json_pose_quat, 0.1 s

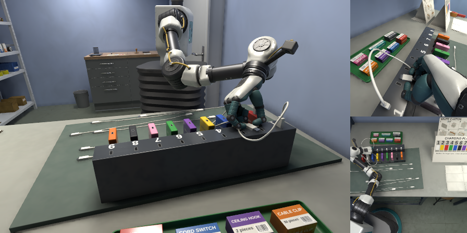R 372 -708 119, 27 -38 -88, -81 -59 0, 11, tips 17 28 106, 18 65 108, 6 43 74, -10 40 66, -21 39 60. Base. Camera 320 -1191 347, -25 89 -39, 96 27 -2
{"arm": {"position": [0.372, -0.708, 0.119], "rotation": [0.110, 0.864, -0.441, 0.215], "gripper": 0.011, "thumb": [0.017, 0.028, 0.106], "index": [0.018, 0.065, 0.108], "middle": [0.006, 0.043, 0.074], "ring": [-0.010, 0.040, 0.066], "little": [-0.021, 0.039, 0.060]}, "base": [0.000, 0.000, 0.000]}

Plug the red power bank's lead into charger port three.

{"arm": {"position": [0.372, -0.708, 0.120], "gripper": 0.000, "thumb": [0.018, 0.040, 0.102], "index": [0.020, 0.054, 0.103], "middle": [0.006, 0.043, 0.071], "ring": [-0.010, 0.040, 0.063], "little": [-0.021, 0.039, 0.058]}}
